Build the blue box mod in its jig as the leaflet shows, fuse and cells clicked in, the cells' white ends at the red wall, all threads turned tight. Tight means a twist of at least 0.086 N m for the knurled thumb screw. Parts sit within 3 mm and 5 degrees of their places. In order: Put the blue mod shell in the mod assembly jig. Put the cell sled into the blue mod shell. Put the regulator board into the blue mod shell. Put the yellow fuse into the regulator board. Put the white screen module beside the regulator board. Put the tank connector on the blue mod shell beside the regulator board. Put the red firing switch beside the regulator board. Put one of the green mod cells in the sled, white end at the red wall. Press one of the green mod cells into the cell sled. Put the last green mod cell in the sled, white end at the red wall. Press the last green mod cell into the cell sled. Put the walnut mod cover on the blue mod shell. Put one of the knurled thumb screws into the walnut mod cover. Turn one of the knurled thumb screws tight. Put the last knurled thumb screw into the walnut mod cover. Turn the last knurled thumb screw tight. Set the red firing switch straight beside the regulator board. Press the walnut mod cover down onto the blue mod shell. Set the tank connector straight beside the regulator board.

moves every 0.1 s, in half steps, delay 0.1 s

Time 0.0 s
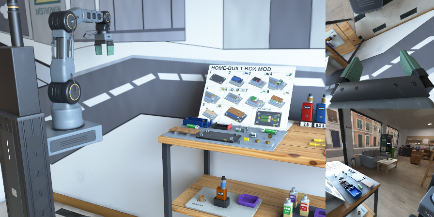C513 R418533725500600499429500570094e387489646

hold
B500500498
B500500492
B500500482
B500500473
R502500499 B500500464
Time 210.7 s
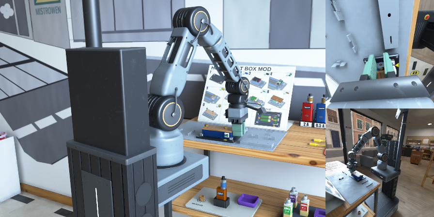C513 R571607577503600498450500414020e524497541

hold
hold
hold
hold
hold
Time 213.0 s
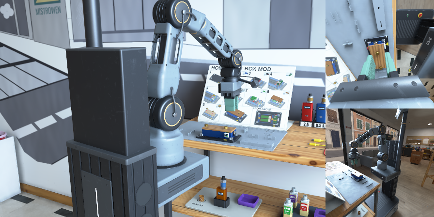C513 R564582577503600498450500414027e508490529

hold
hold
hold
hold
hold
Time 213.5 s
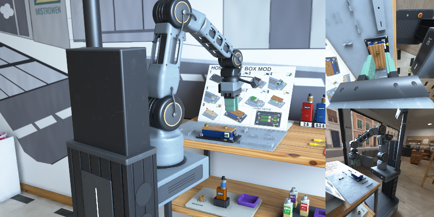C513 R564582577503600498450500414027e508490529

done
